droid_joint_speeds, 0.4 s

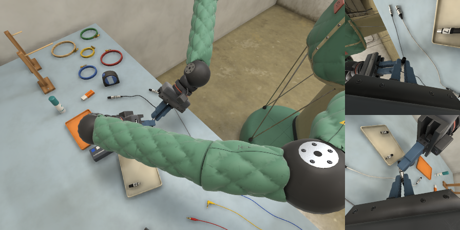R joints 91 -5 -104 87 -142 52 16, 760 443 907, 61 51 -61, 71 -1 70, 9. L joints 99 56 -117 73 143 -99 114, 774 480 907, -53 -55 -64, 77 1 -64, 10. Torso joints 609. Camera 604 818 1527, 13 -53 -84, -98 -19 -3

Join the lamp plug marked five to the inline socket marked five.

[0.00, 0.05, 0.00, 0.05, -0.02, 0.01, 0.01, 1.00, 0.00, 0.00, 0.00, 0.00, 0.00, 0.00, 0.00, 1.00, 0.000]
